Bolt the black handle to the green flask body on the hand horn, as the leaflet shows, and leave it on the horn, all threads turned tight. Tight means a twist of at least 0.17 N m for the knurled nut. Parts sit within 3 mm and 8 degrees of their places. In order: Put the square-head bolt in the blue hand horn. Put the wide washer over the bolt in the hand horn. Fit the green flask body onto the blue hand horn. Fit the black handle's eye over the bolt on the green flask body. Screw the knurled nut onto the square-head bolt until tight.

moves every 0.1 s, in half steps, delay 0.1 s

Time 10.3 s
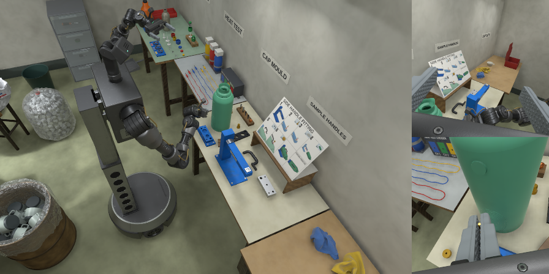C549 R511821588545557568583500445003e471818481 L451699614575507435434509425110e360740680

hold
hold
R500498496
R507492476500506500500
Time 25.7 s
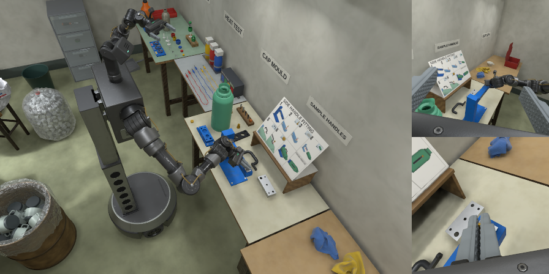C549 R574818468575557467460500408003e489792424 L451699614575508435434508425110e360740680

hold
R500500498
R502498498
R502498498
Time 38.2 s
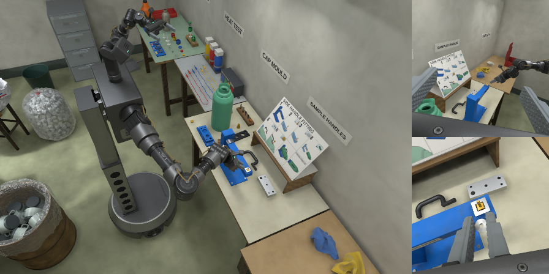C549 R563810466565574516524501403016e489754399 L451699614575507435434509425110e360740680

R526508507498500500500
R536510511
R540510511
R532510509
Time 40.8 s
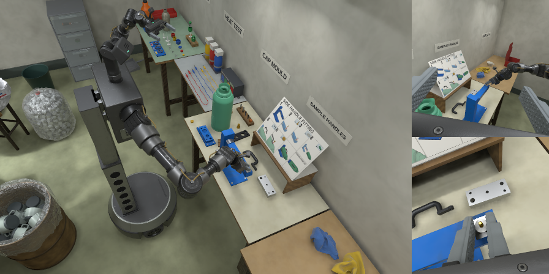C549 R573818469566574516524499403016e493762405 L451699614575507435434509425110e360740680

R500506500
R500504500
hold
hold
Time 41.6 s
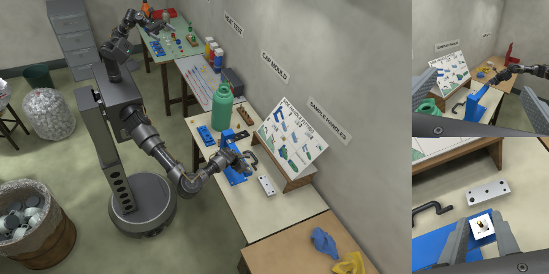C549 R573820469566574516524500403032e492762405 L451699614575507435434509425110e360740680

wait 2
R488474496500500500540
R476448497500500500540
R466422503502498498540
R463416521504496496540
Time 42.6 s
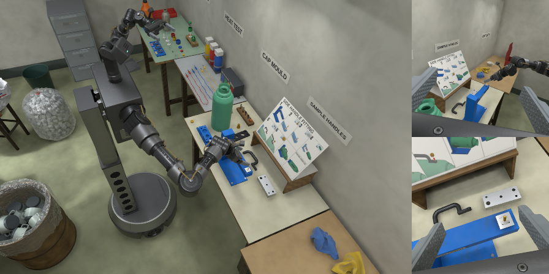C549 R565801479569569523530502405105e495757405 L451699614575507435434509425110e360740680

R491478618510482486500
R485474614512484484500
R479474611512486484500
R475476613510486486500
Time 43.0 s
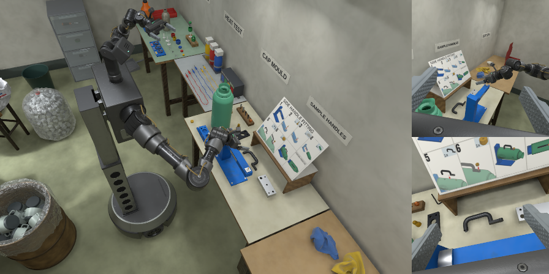C549 R564796504572559536541505409110e501765417 L451699614575508435434508425110e360740680

R473478613508486488500
R469480609508486488500
R463482609508488488500
R457486605506490490500
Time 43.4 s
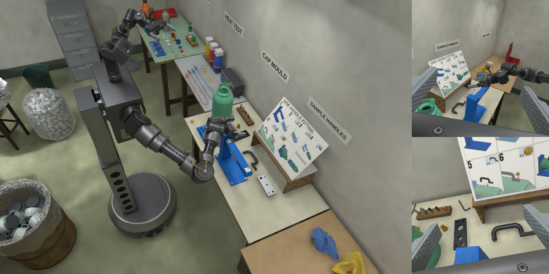C549 R558791527573550546550506414110e506773431 L451699614575508435434508425110e360740680

R455488603504490492500
R451492603502492492500
R448498599500494492500
R444500597500494494500
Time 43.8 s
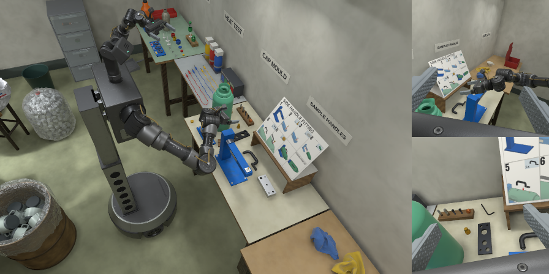C549 R549789549573543552556504418110e509781449 L451699614575508435434509425110e360740680

R442504597498496496500
R442506593494500498500
R442504595492504500500
R444502593490508502500
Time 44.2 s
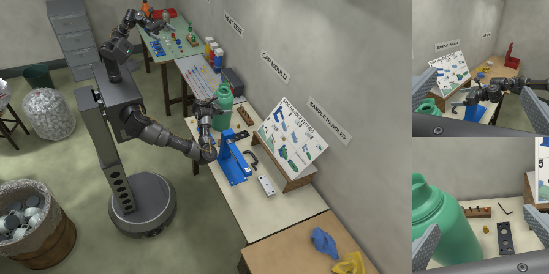C549 R536790572574543552558500419110e507787476 L451699614575508435434509425110e360740680

R448490595488512506500
R452478589490516510500
R462466575494518514500
R471458557496518514500
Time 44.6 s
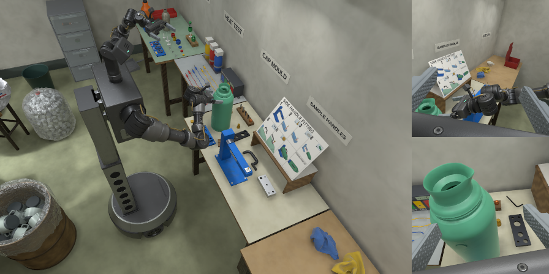C549 R527788589575549544552497414110e498793499 L451699614575508435434508425110e360740680

R481462538498514512500
R487470524500510510500
R494482512
hold
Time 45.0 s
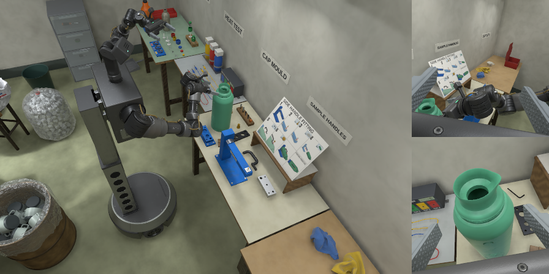C549 R522781598574557535543500410110e489790517 L451699614575507435434508425110e360740680

hold
hold
R516512506500502500500
R532524513
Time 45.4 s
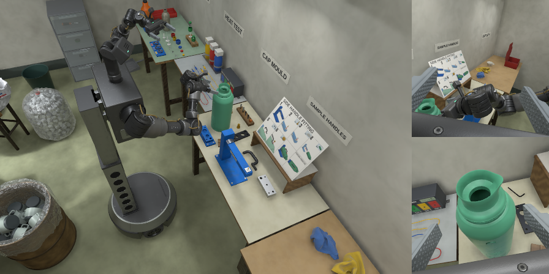C549 R522780599574557535542500409110e489789518 L451699614575507435434508425110e360740680

R544534519
R551538523
R553540523
R551538521
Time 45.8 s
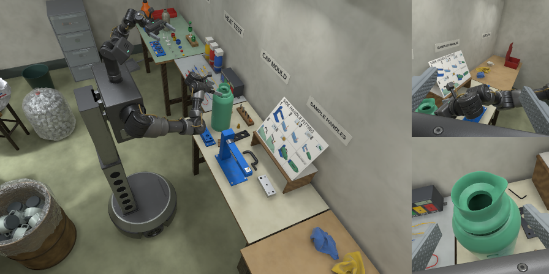C549 R530786603575557534541500409110e495784516 L451699614575507435434508425110e360740680

R544532517
R534526515
R524518511
R516512508
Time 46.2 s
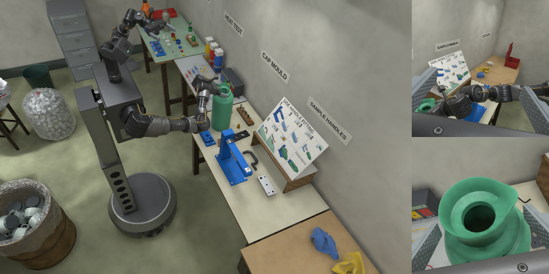C549 R539793607575558533541500409110e500777515 L451699614575507435434508425110e360740680

R508506504
R502502500
hold
hold
hold
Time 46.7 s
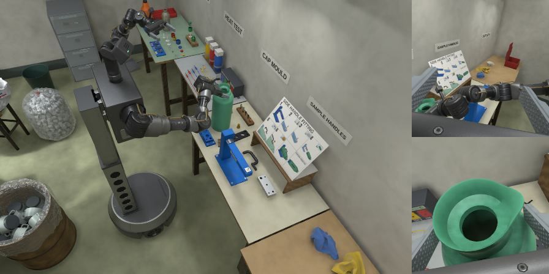C549 R541795608574558534541500409110e501776515 L451699614575507435434509425110e360740680

R500500500500500500482
hold
hold
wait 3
R500488498
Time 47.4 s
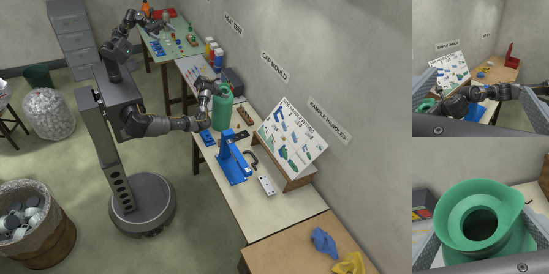C549 R541795608574558534541500409101e501776515 L451699614575507435434508425110e360740680

R500474498
R498456500
R498446500502500500500
R498454498512498504500
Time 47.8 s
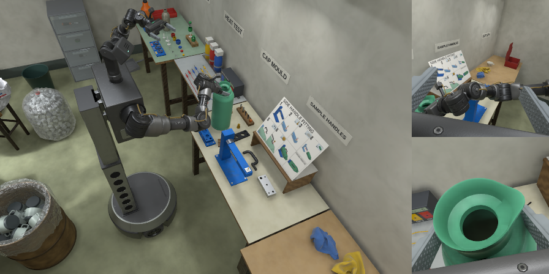C549 R542789608574558534541500409101e501775516 L451699614575507435434508425110e360740680

R498474496522494509500
R496494490528492513500
R490504486528490513500e493548456
R478512483526488513500
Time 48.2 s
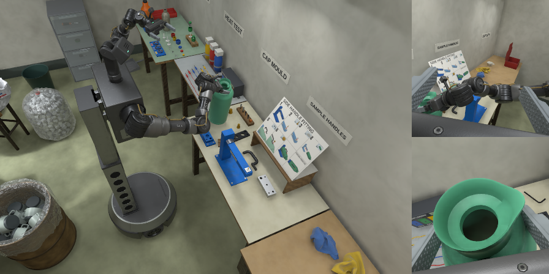C549 R541785607568557546544518412101e500779513 L451699614575507435434508425110e360740680

R466512481526486513500
R455510477526486515500
R447508475524484515500
R439508470522482515500
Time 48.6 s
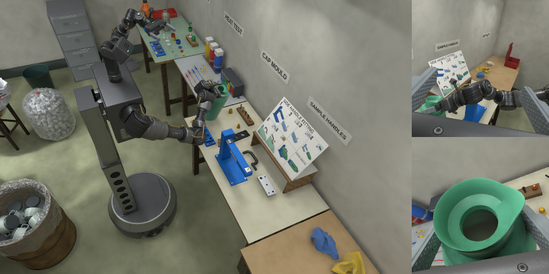C549 R532787602555553565551541424101e492796503 L451699614575507435434508425110e360740680

R433508466522480515500
R427508462520480515500
R425506462516480514500e458534495
R425508462514480514500e499518464
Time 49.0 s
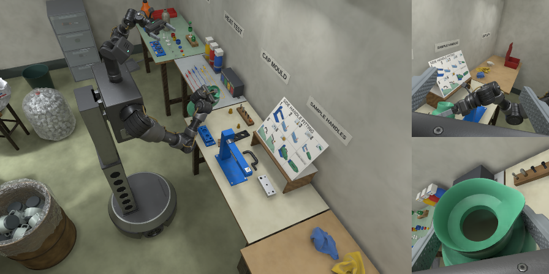C549 R519789595541548578555555437101e480806503 L451699614575507434434508425110e360740680

R427512460510478514500e528508433
R425512458508476512500e536502419
R425512458508476510500e534498413
R431512464506476510500e532496415
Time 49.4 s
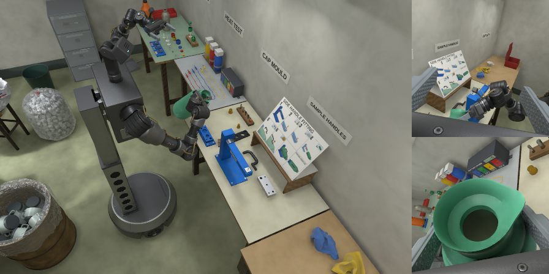C549 R503791586524544587558565451101e482809491 L451699614575507434434508425110e360740680

R439510470504478508500e528492423
R449508473504482506500e515496442
R459508477504486506500e501504460
R470506483502490504500e499504472
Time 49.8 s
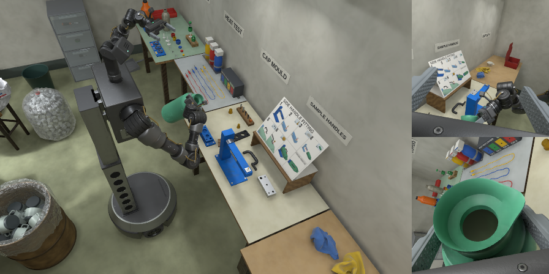C549 R491793579509541591561570462101e487809474 L451699614575507435434508425110e360740680

R480502489502492502500e503498476
R488500494502496502500e504498484
hold
hold
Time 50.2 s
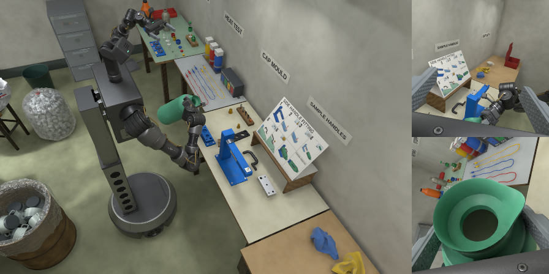C549 R488794578505541591562570465101e488809471 L451699614575507435434509425110e360740680

hold
B500500498
B500500494
B500500487
R502498500502500502500 B500500479
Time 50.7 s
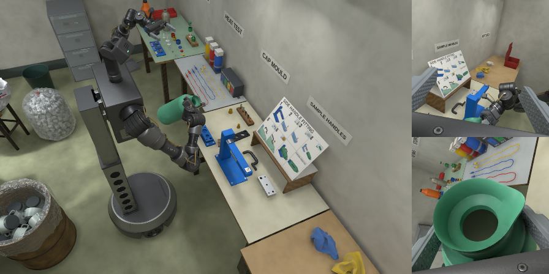C549 R488794577506541591562570464101e487809470 L452699614575507434434508426110e361740680

R502500498 B500500472
B500500465
R500498496 L502500496 B500500459
B500500454
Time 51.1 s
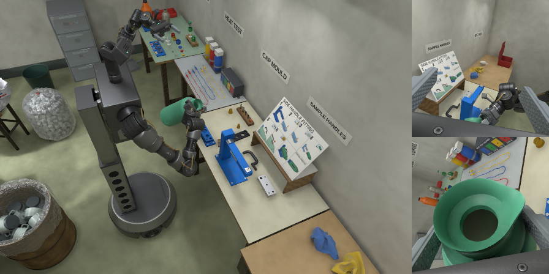C549 R493794569513541590558571460101e483809462 L459699608569507428428508431110e374740681

B500500449
B500500442
R500500498 B500500437
B500500433
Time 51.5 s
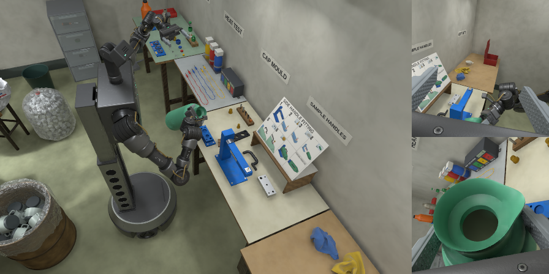C549 R499794551527541587552571451101e473809447 L472699595557507418418508443110e399740681

B500500430
L500498498 B500500425
B500500423
B500500420
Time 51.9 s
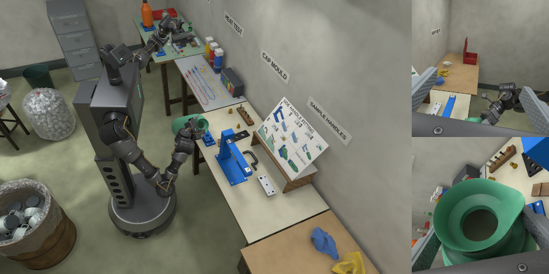C549 R503794526545541580540571442101e455809430 L486699574539507408408508462110e434740674

B500500418
R498498498 B500500418
B500500415
B500500415
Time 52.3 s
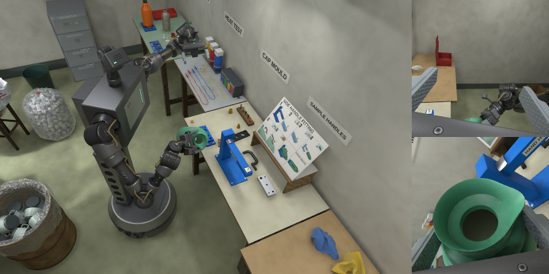C549 R501794496563541566524571434101e431809415 L496699547515507401401508486110e470740657

L498500498 B500500416
B500500418
B500500419
B500500422
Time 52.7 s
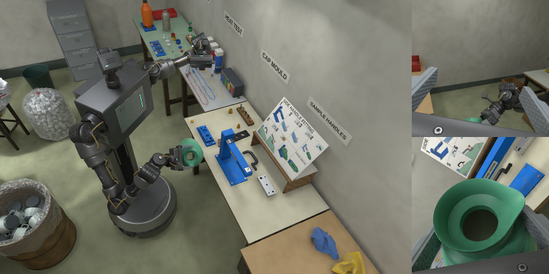C549 R489794464579541546505571429101e396809405 L500699514486508401401508514110e508740623

B500500424
B500500428
B500500432
B500500435
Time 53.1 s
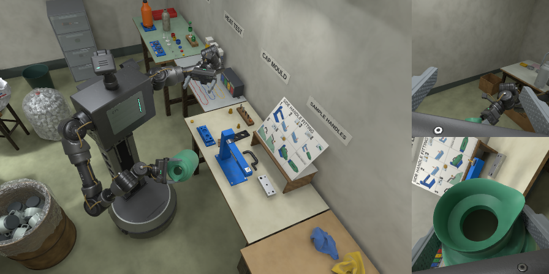C549 R476794444587541529490571430101e376809405 L496699491467508406406508534110e524740600

B500500440
B500500445
R500498502 L500500502 B500500452
B500500457
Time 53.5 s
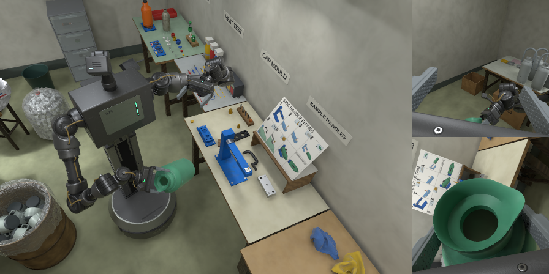C549 R460794428591541513478571433101e355809408 L489699471450508414414508550110e536740573

L500498504 B500500464
B500500471
B500500477
L500500502 B500500483
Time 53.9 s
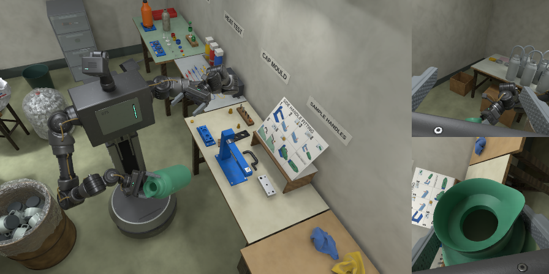C549 R450794420591541502470571436101e343809412 L483699459441507420420508560110e541740555

R502498502 B500500490
B501500497
B506500500
L502500502 B515500501
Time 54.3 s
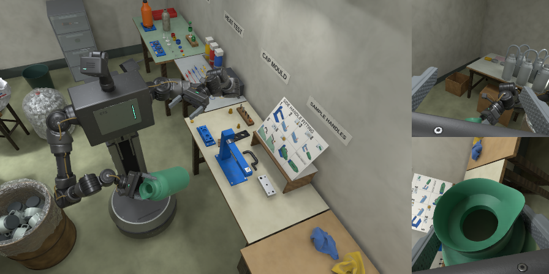C549 R446794418591541499468571437101e339809414 L480699456438508422422509562110e543740550

B524500500
B532500500
B540500500
B548500500
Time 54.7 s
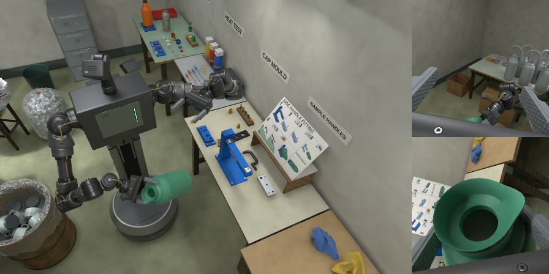C549 R451794410591541499468571437101e344809406 L485699449438507422422509562110e547740542

B554500499
B558500499
B562500499
B566500499
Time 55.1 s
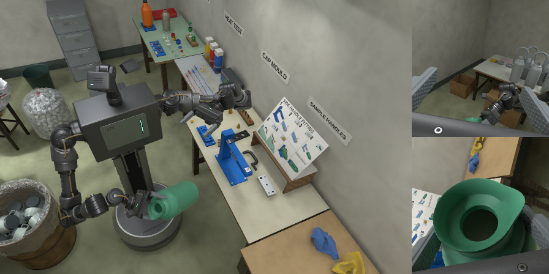C549 R462794390591541499468571437101e355809386 L497699428438507422422509563110e559740522

B569500499
B570500499
B571500498
B568500498
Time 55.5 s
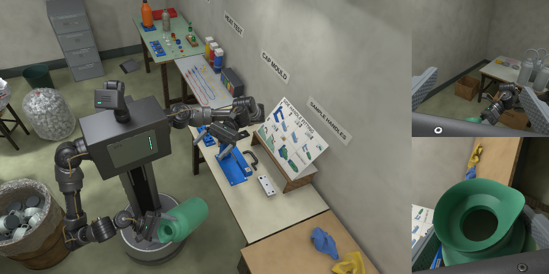C549 R478794360591541499468571437101e373809353 L513699398438507422423508563110e577740489

B567500499
B564500499
B559500499
B553500499
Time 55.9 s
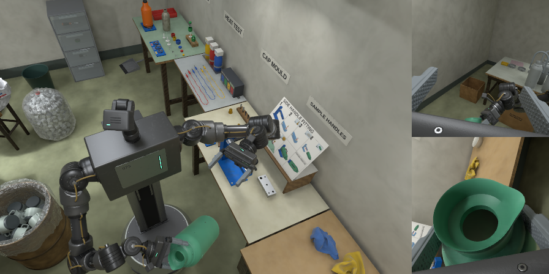C549 R490794338591541498467571437101e383809335 L525699376437508422423508563110e587740470

B547500499
B539500499
B532500500
B523500500
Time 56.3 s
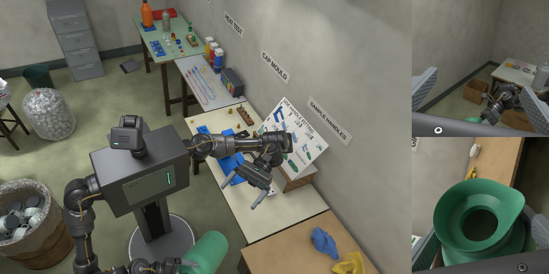C549 R500794319591541498467571437101e393809316 L535699357437508423423508563110e598740451

B515500500
B507500500
B501500505
B499500514
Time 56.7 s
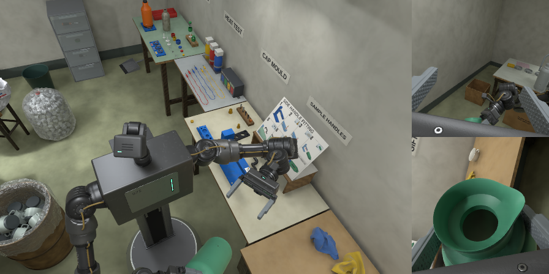C549 R504794313591541498467571437101e397809310 L539699350437508423423508563110e601740444

B500500525
R502498502 B500500535
B500500545
R504500502 L502500502 B500500553
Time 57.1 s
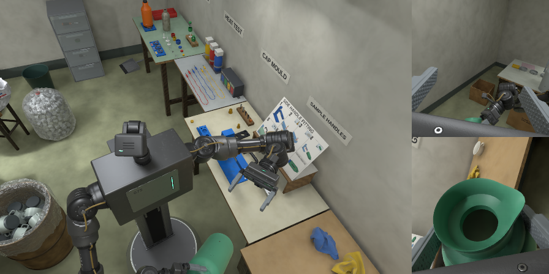C549 R512794319591541506473571435101e408809306 L543699359444508418418508557110e597740461

B500500560
L498498506 B500500567
B500500571
B500500575
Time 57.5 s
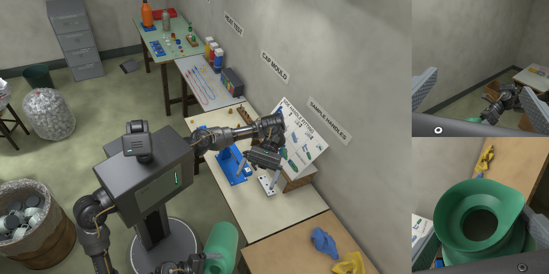C549 R529794334588541523485571431101e430809302 L552699380460507409409509540110e585740491

B500500578
B500500579
B500500579
B500500577
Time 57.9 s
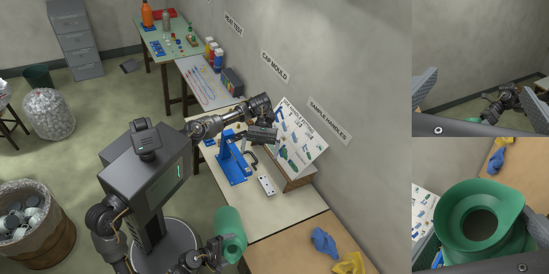C549 R544794354582541541500571429101e451809301 L557699403480507402402508521110e569740515

L498500500 B500500574
B500500569
B500500565
B500500557
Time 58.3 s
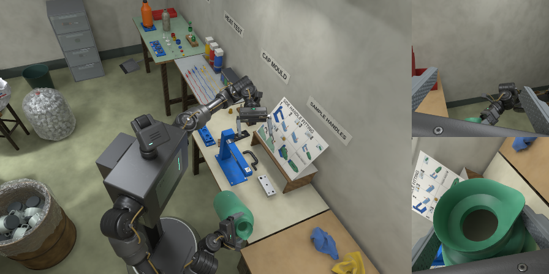C549 R555794378571541558516571431101e476809306 L557699430503507400400508498110e543740542

B500500549
B500500540
L500500496 B500500531
R500498496 B500500521
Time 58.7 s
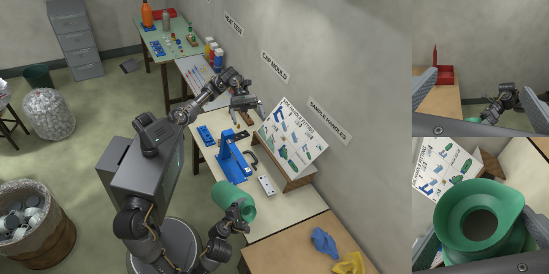C549 R560794396561541568526571434101e492809313 L553699447518507402402508483110e523740556

B500500510
R500498496 L500498494
hold
L500500498
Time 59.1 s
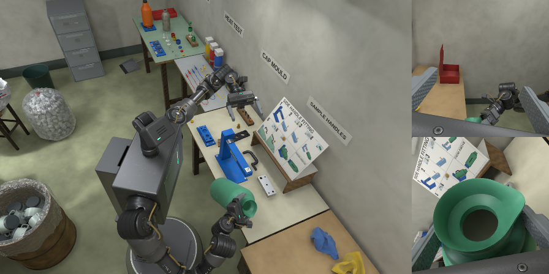C549 R560794401558541570529571435101e496809315 L552699451522507403403508479110e518740558

hold
hold
hold
hold
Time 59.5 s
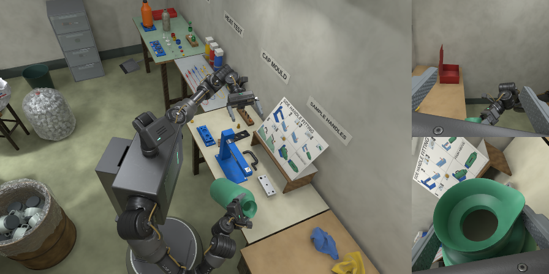C549 R560794400558541570529571435101e496809315 L552699451522507403403508479110e518740558

hold
L514510500496494506460
L528522503492488514460
L542532505489484522460
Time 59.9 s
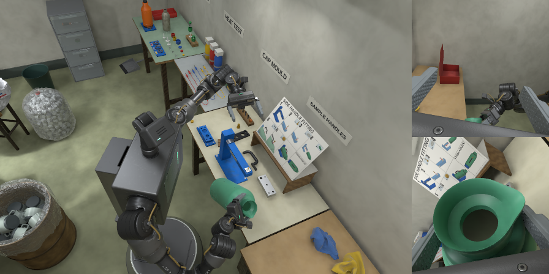C549 R560794400558541570529571435101e496809315 L553700451523507403403507478110e518741559

L552538507485480526460
L558544507485478528460
L556544507485478528463
L554544509485478528500
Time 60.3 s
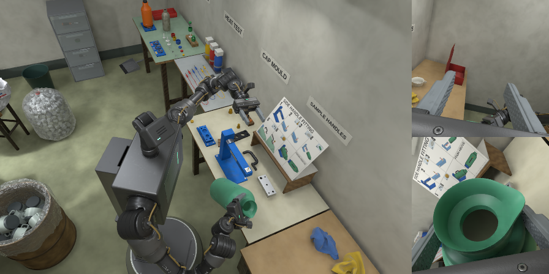C549 R560794400558541570529571435101e496809314 L564707452535503406407487465059e515745560

L552546511485478528500
L550550513485478528500
L548550513485478528500
L548552513487476528500
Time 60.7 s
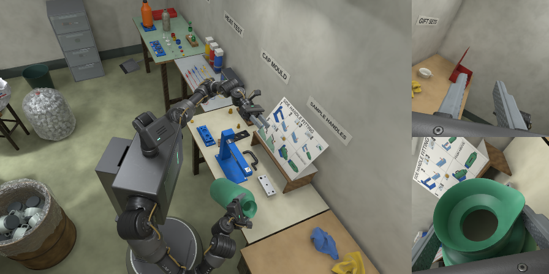C549 R560794400558541570529571435101e496809315 L575717454548501412418464454036e513750560

L546552515487476528500
L544554517487478528500
L542556519487478528500
L541558521487476528500
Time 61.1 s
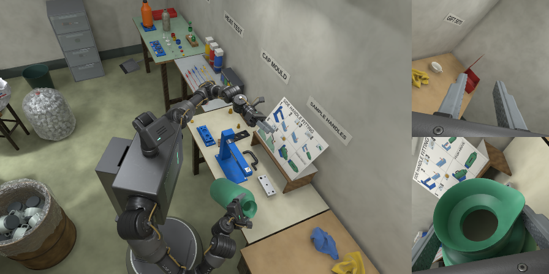C549 R560794400558541570529571435101e496809315 L585728458562504421436444447036e512754559

L539558523485476528500
L537558523485476526500
L535554525485476526500
L533550527485474524500
